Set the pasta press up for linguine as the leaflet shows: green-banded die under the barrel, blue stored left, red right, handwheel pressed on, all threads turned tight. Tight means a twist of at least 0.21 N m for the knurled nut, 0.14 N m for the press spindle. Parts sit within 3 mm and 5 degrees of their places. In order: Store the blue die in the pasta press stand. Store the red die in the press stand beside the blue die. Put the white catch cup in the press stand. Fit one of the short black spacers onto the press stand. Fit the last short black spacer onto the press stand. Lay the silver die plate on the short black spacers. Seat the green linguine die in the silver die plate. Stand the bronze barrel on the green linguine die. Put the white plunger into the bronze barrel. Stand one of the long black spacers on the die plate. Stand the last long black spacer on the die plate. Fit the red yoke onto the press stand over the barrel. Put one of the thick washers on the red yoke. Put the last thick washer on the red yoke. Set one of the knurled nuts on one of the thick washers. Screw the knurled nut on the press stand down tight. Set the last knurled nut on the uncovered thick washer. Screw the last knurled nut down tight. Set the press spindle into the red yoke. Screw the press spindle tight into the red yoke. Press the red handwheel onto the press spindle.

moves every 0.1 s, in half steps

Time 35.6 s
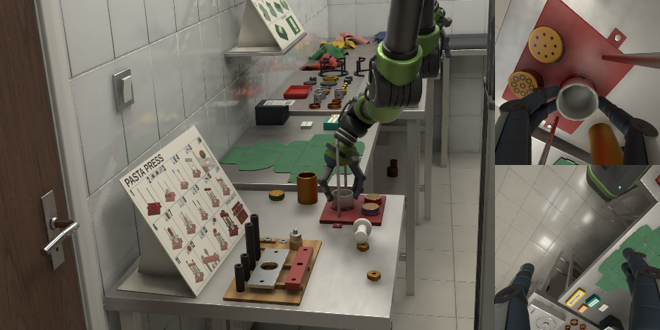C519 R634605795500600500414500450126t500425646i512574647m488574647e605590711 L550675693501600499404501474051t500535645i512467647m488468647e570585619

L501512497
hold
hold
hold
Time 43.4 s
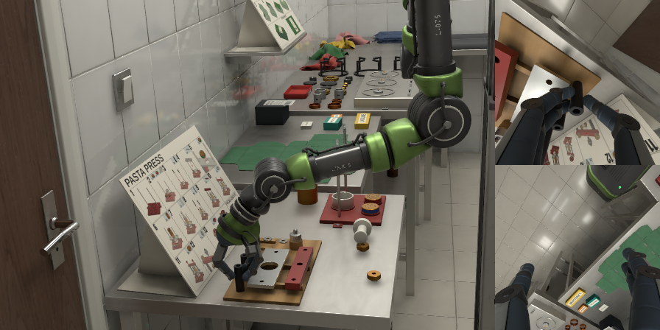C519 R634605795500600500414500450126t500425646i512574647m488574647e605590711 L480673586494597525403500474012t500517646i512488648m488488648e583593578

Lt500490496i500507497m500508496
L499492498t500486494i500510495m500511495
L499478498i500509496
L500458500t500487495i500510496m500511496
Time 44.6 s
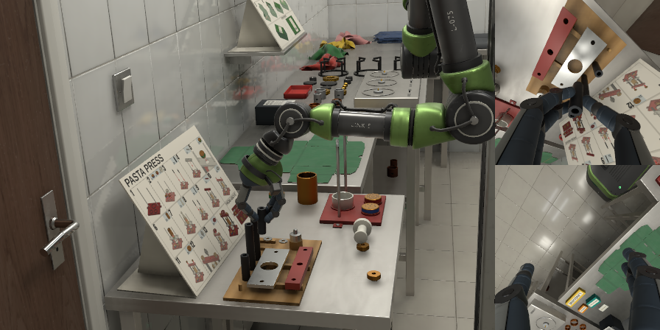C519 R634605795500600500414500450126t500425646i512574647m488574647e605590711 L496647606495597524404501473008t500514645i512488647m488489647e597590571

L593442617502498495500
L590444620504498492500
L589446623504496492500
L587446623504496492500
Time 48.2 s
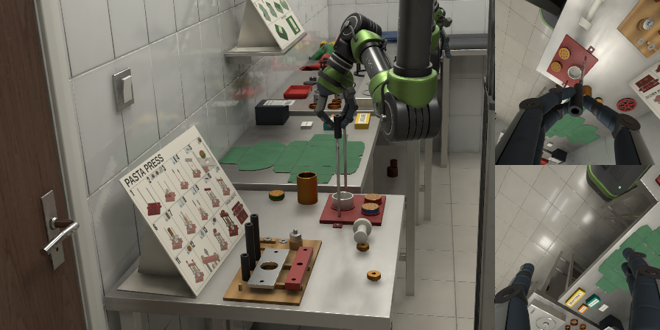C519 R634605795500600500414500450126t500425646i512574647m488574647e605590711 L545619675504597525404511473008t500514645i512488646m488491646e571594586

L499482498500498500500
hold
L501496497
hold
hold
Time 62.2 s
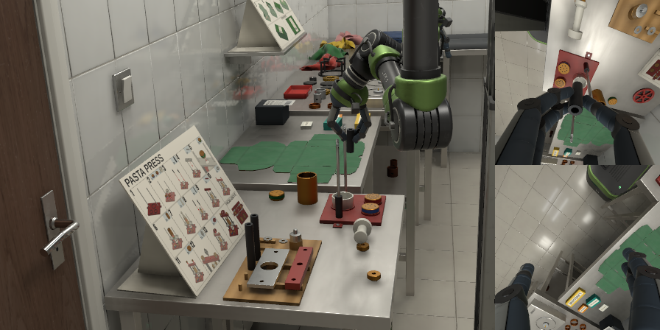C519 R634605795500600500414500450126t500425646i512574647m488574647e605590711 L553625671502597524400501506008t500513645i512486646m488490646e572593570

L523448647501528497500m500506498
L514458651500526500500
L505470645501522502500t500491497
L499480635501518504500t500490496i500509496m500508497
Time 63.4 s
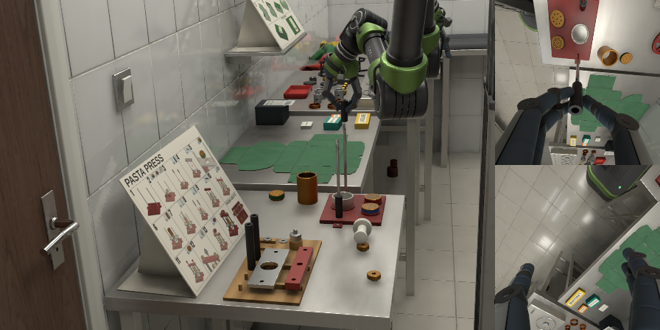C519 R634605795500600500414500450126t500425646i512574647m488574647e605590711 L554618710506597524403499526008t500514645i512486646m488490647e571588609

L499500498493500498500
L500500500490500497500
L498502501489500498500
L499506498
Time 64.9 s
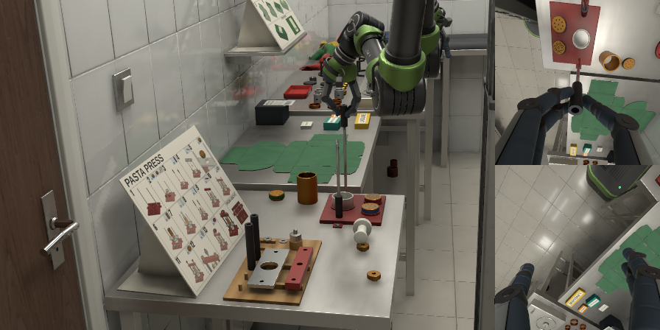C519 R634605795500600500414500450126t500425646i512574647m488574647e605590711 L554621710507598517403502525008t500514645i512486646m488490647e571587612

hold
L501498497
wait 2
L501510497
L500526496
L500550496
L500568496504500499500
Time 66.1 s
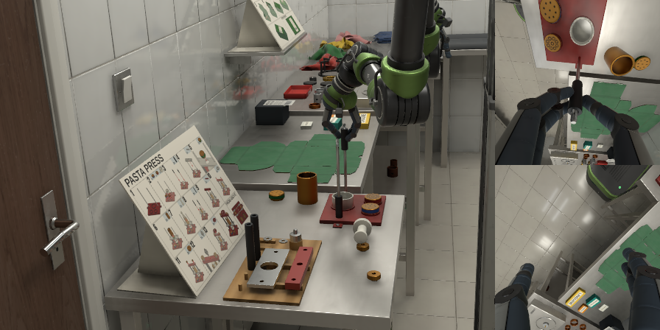C519 R634605795500600500414500450126t500425646i512574647m488574647e605590711 L553640710511595531403502526008t500513645i512486646m488490647e570591602

L502594493t500489495i500511496m500510496
L500596496i500510496
L500596496
L500594496
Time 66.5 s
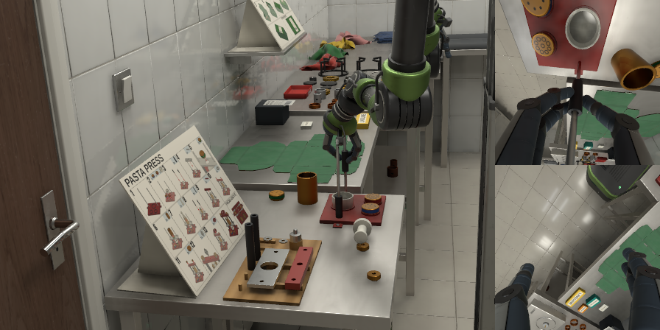C519 R634605795500600500414500450126t500425646i512574647m488574647e605590711 L554656710513592536404503526008t500513645i512487646m488490647e570591600

L500588496
L500580496
L500562496
L500542496
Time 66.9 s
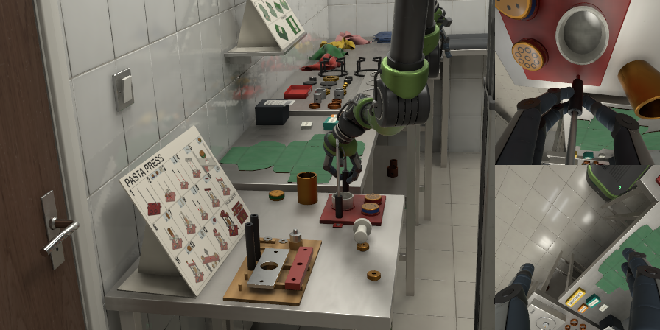C519 R634605795500600500414500450126t500425646i512574647m488574647e605590711 L554670710513592536404503526008t500513645i512487646m488490647e570590603

L500522496
L500510496
hold
hold
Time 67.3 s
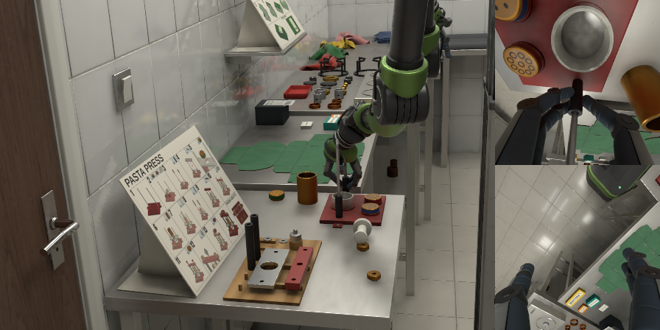C519 R634605795500600500414500450126t500425646i512574647m488574647e605590711 L554673710513592537404503526008t500513645i512487646m488490647e570590604

hold
Lt500491497i500507498m500507497
Lt500497499i500503499m500503499
Lt500501500i500499500m500499500
Lt500502500i500498500m500498500
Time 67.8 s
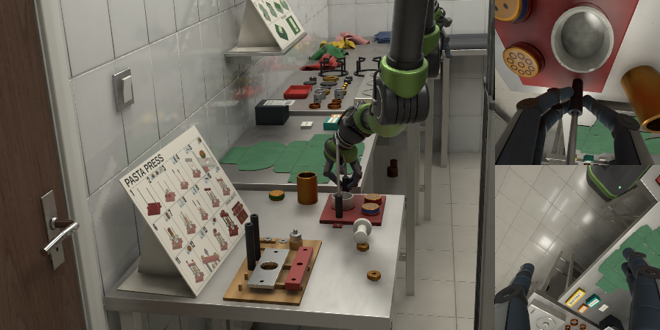C519 R634605795500600500414500450126t500425646i512574647m488574647e605590711 L554673710513592537404503526011t500515645i512486646m488489648e570590604

Lt500503500i500497500m500497500
Lt500504500i500496500m500496500
Lt500507500i500493501m500489499
Lt500505500i500496500m500489498
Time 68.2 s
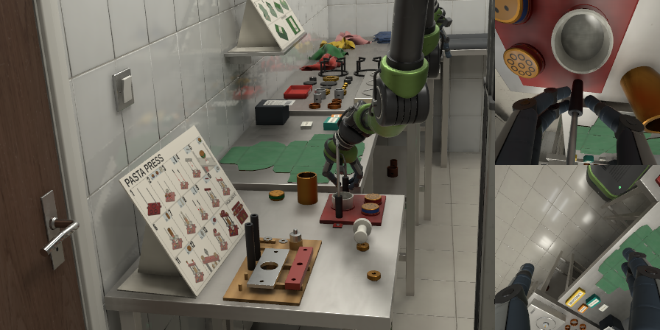C519 R634605795500600500414500450126t500425646i512574647m488574647e605590711 L554673709513592536404503526022t500520645i512481646m488482647e570590604

Li500497500m500494499
Li500499500
L500496500
L501484497m500501500
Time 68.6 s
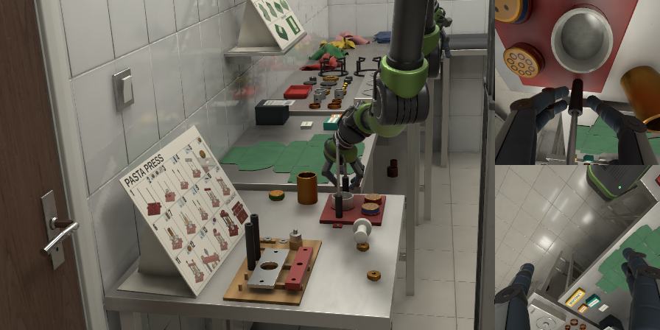C519 R634605795500600500414500450126t500425646i512574647m488574647e605590711 L553673710512592536404503526027t500522645i512479646m488478646e570590604

L501470497
L501450497
L501440497501498502500
L503446486501494504500
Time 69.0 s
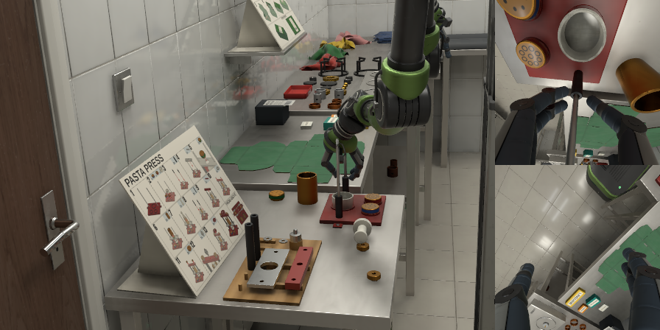C519 R634605795500600500414500450126t500425646i512574647m488574647e605590711 L553665710512592537403502525026t500522645i512479646m488479646e570591601

L508464471500488511500
L518484446498474522500
L527500419496462534500
L534510391491448544500
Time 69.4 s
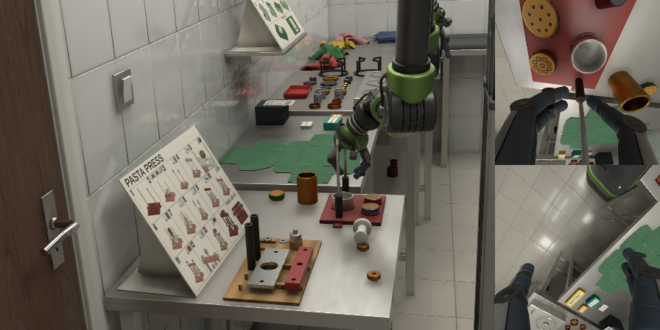C519 R634605795500600500414500450126t500425646i512574647m488574647e605590711 L556662700494593535401489510026t500522645i512479646m488479646e572592595

L536516369487440552500
L528516357484442549500
L514514354481452539500
L489508357481470518500
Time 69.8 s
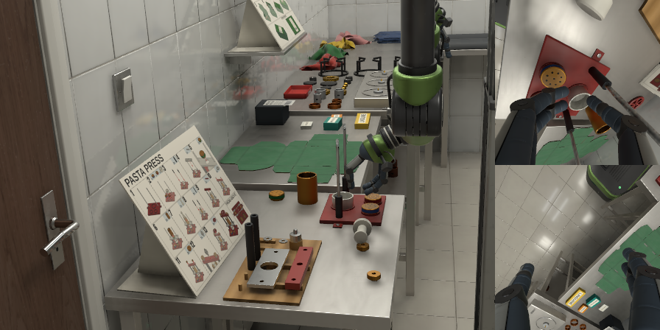C519 R634605795500600500414500450126t500425646i512574647m488574647e605590711 L560665676461590520409464482026t500522645i512479646m488479646e575593590

L465504361482490498500
L437498366484514474500
L416492373486532456500
L406486381486538452500
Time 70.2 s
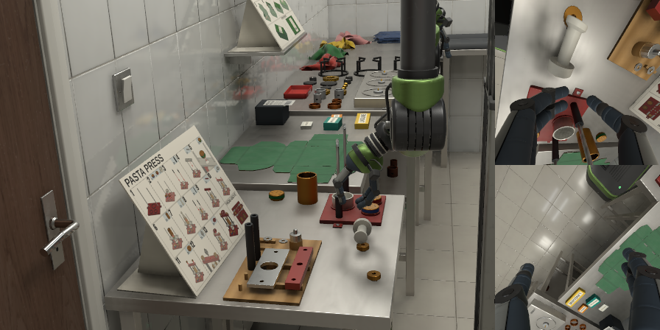C519 R634605795500600500414500450126t500425646i512574647m488574647e605590711 L549665654477596513403478492026t500522645i512479646m488479646e571593568

L405482390488536456500
L406484392488530468500
L403488389488520479500
L399496384487510494500
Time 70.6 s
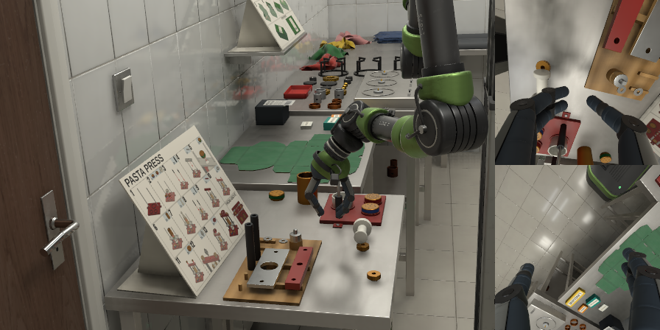C519 R634605795500600500414500450126t500425646i512574647m488574647e605590711 L533662635498600508400497509026t500522645i512479646m488479646e581589551

L397504380485502506500
L397514380485502510500
L397524380486508507500
L401532390485514501500
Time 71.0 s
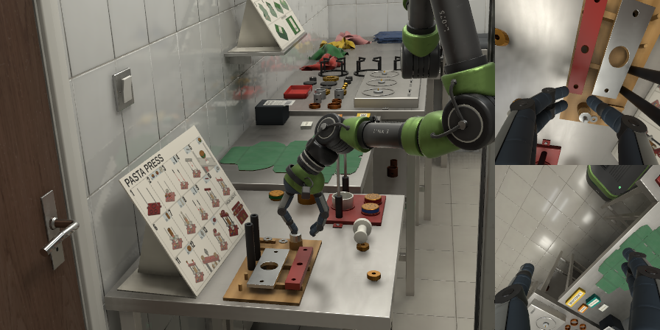C519 R634605795500600500414500450126t500425646i512574647m488574647e605590711 L516665615496600500401496513026t500522645i512479646m488479646e595588554

L408538402486520497500
L425534426488520496500
L444526448490518497500
L467516470
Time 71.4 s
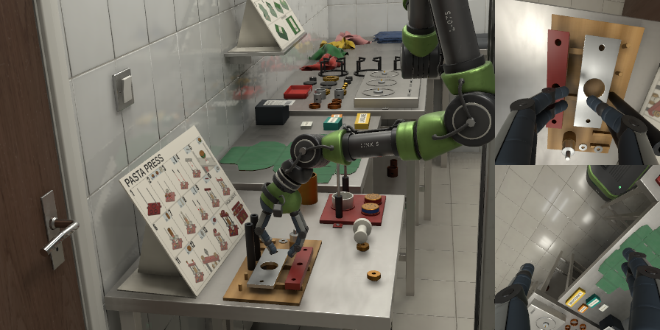C519 R634605795500600500414500450126t500425646i512574647m488574647e605590711 L504670603498600494403499524026t500522645i512479646m488479646e597590566

L485508484497506499500
hold
hold
hold
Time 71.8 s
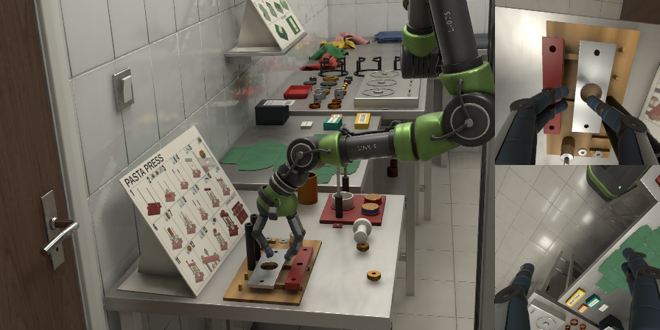C519 R634605795500600500414500450126t500425646i512574647m488574647e605590711 L503671602498600493403500525026t500522645i512479646m488479646e596590567

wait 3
L499500498
hold
L500502500
hold
hold
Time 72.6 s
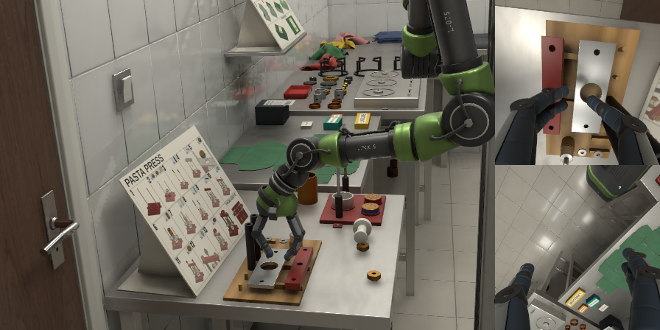C519 R634605795500600500414500450126t500425646i512574647m488574647e605590711 L503671602498600493403500525026t500522645i512479646m488479646e596590567

hold
L495512498502500499500
L491524499506500500500
L491532499
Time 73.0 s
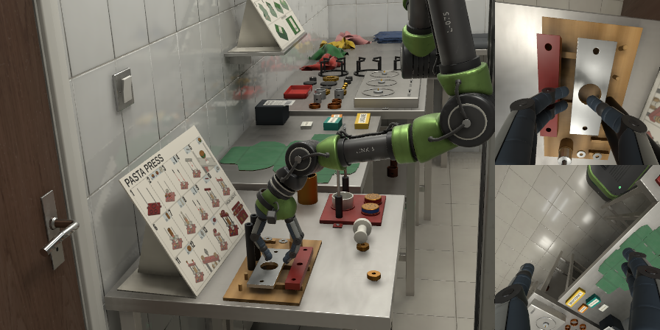C519 R634605795500600500414500450126t500425646i512574647m488574647e605590711 L502673603498600495403500525026t500522645i512479646m488479646e595590568

L495532498
L503522497502500499500
L509510495
L513502495
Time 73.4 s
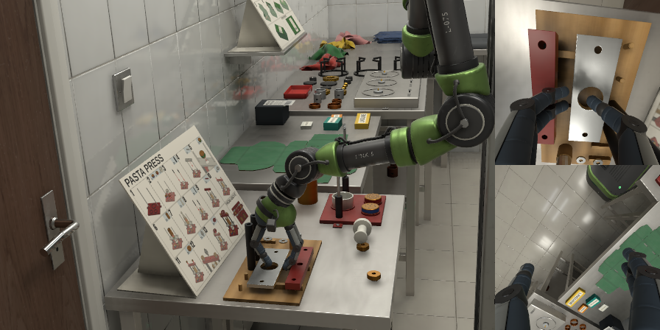C519 R634605795500600500414500450126t500425646i512574647m488574647e605590711 L502677602499600496403500525025t500522645i512480646m488481646e594591569

L515502494m500499501
L513502495i500499501
Li500498501m500497501
L501502497496502501500m500496501
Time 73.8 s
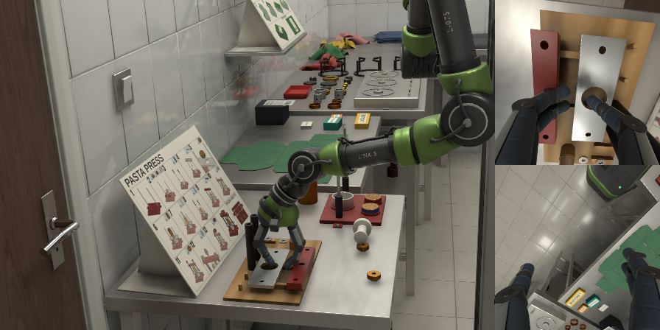C519 R634605795500600500414500450126t500425646i512574647m488574647e605590711 L503676602499600496403500525024t500522645i512481646m488482646e595590568

L496502500494502502500i500497501m500495501
L496502500494500502500i500496501
Lm500495502
Li500499500
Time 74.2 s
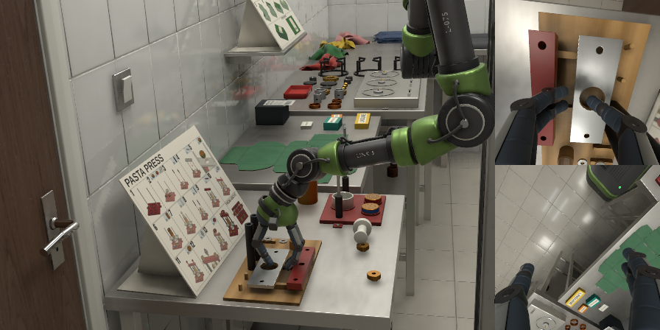C519 R634605795500600500414500450126t500425646i512574647m488574647e605590711 L503677602498600493403499525027t500522645i512478647m488479647e594591568

hold
Li500501500
hold
Lt500495500i500506500m500505500
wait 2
Li500503499m500503499
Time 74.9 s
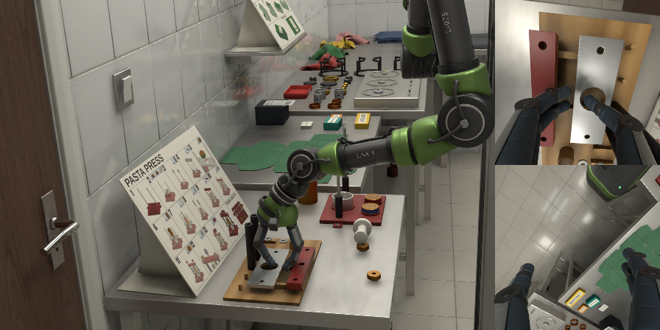C519 R634605795500600500414500450126t500425646i512574647m488574647e605590711 L503677602498600493403500525017t500518645i512483647m488484647e594591568

Lt500494498i500506498m500506498
Lt500499500i500501500m500501500
L500502500
L500508500
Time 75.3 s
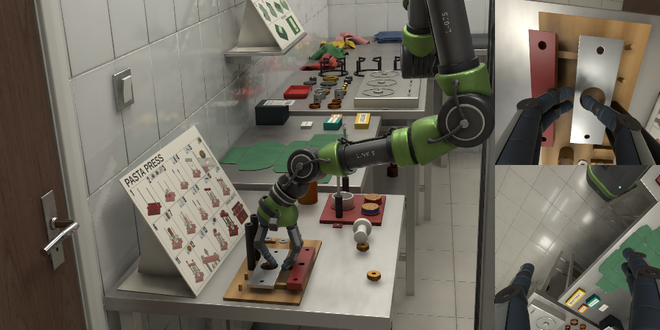C519 R634605795500600500414500450126t500425646i512574647m488574647e605590711 L503677602498600493403499525013t500516645i512485646m488486647e594591568

L500512500499500498500m500499500
L499514498
L501514497
hold
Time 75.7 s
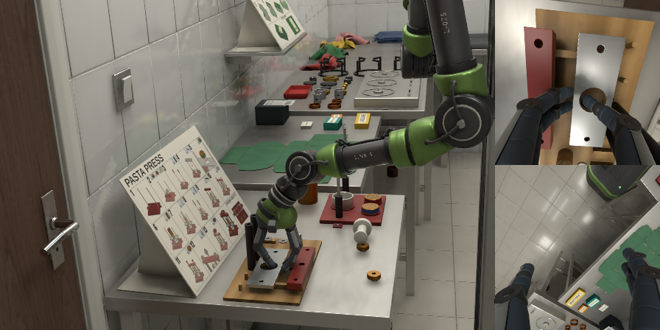C519 R634605795500600500414500450126t500425646i512574647m488574647e605590711 L502678603499600493403500525013t500516645i512485647m488487646e593591569

Lm500497501
hold
hold
Li500498500m500496501
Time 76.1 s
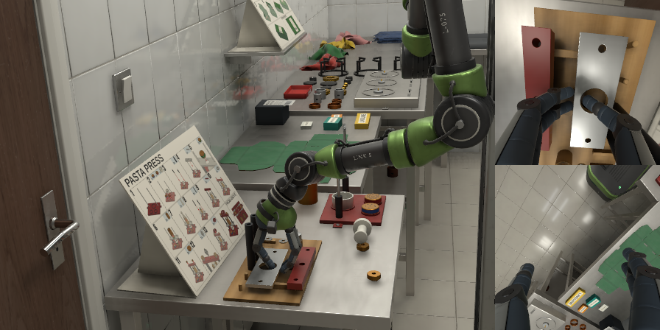C519 R634605795500600500414500450126t500425646i512574647m488574647e605590711 L502679603499600493403501525013t500516645i512486646m488487646e593591569

Lm500495501
L505504496
L501504497m500495502
Li500498501
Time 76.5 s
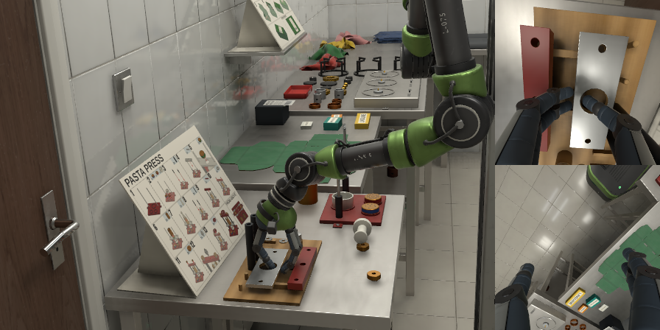C519 R634605795500600500414500450126t500425646i512574647m488574647e605590711 L502679603499600493403501525014t500516645i512485646m488485647e593591569

Li500498501
Li500498501m500496501
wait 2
Lt500496500i500505500m500505500
Lm500506499
Lt500496500i500506499m500506499
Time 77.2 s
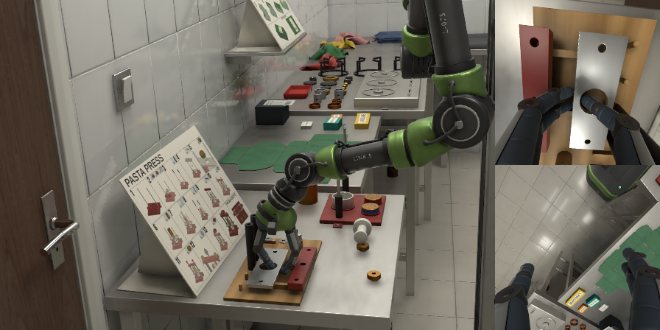C519 R634605795500600500414500450126t500425646i512574647m488574647e605590711 L502679603499600493403501525010t500514645i512487647m488487647e593591569

Lt500496500i500506499m500506499
L499500498t500498499i500502499m500502499
Lt500482490i500515493m500515493
Lt500468478i500527485m500527485
Lt500462470i500534479m500534479
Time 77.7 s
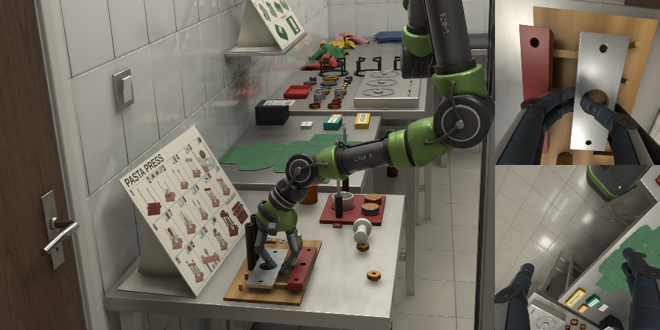C519 R634605795500600500414500450126t500425646i512574647m488574647e605590711 L502680603499600493403500525003t500510644i512490646m488490646e593591569

Lt500463472
Lt500464473
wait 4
L501496497
L501494497
hold
hold
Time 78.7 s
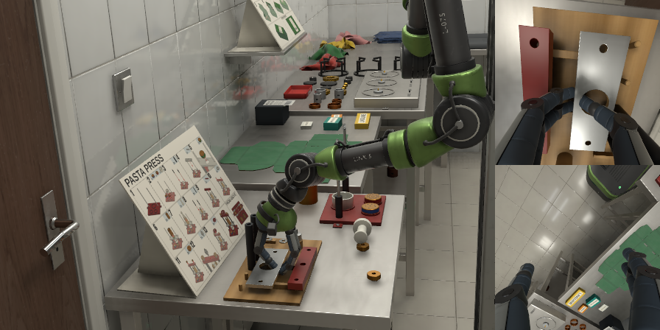C519 R634605795500600500414500450126t500425646i512574647m488574647e605590711 L502680602499600493403501525002t500509643i512490646m488490646e593591569

hold
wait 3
L504484499
L507470497
L514452497t500465474m500533479
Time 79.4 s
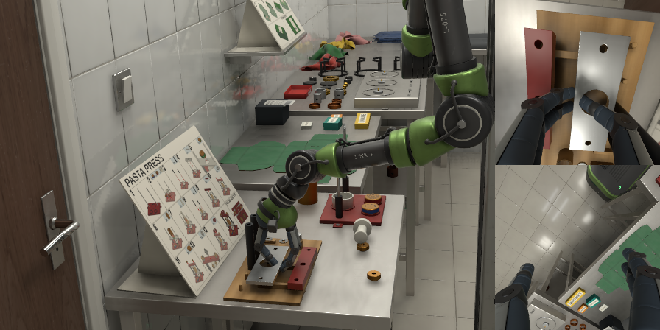C519 R633605795500600500414500450126t500425646i512574647m488574647e605590711 L503677602499600493403501525002t500509643i512490646m488490646e593591568

L521438505
L533420537501498502500
L546412572501496504500
L554406597501494504500
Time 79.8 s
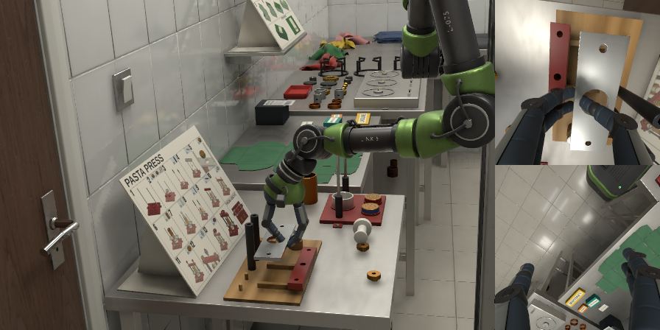C519 R634605795500600500414500450126t500425646i512574647m488574647e605590711 L509664610498600493403500524002t500509643i512490646m488490646e596589563

L558408609501492504500
L557408613501492502500
L558408615501492502500
L558408615
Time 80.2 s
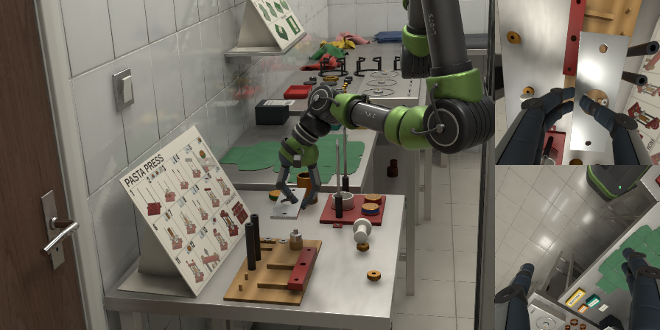C519 R634605795500600500414500450126t500425646i512574647m488574647e605590711 L518649629497600493402498520002t500509643i512490646m488490646e587590558

L560408614500496500500
L562410613501498497500
L564410615500498494500
L564410615499500492500
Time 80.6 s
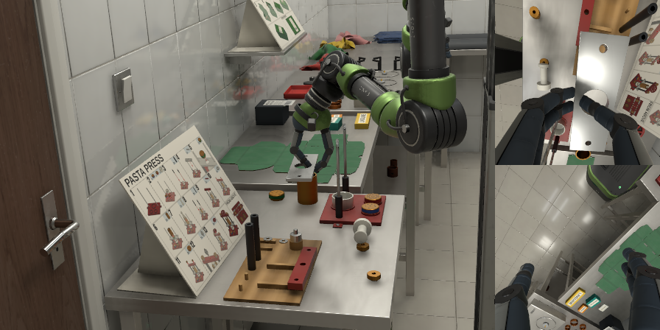C519 R634605795500600500414500450126t500425646i512574647m488574647e605590711 L528635648498600493402500518002t500509643i512490646m488490646e577593567

L567414616499502492500
L570424617499504492500
L574438617500506494500
L578460618499506496500
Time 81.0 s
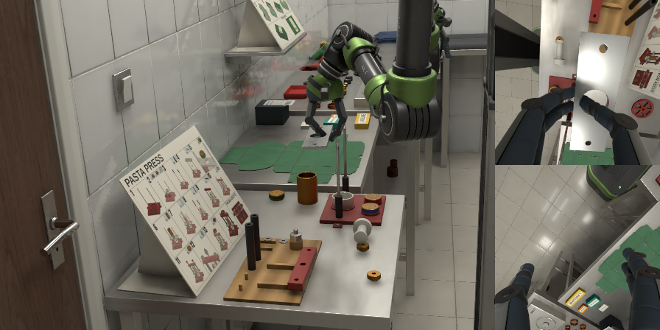C519 R634605795500600500414500450126t500425646i512574647m488574647e605590711 L540623668502600492402504521002t500509643i512490646m488490646e571593586

L580480615500506500500
L577502608501506502500
L570514595501506504500
L555518571504506505500
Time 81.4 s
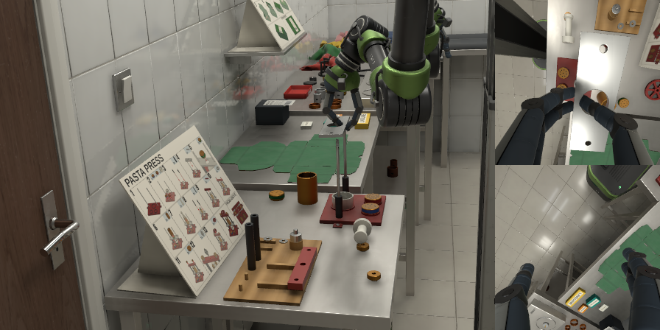C519 R634605795500600500414500450126t500425646i512574647m488574647e605590711 L552624687501600491403503524002t500509643i512490646m488490646e571591602

L537516548
L522508524503502503500
L509502507
hold
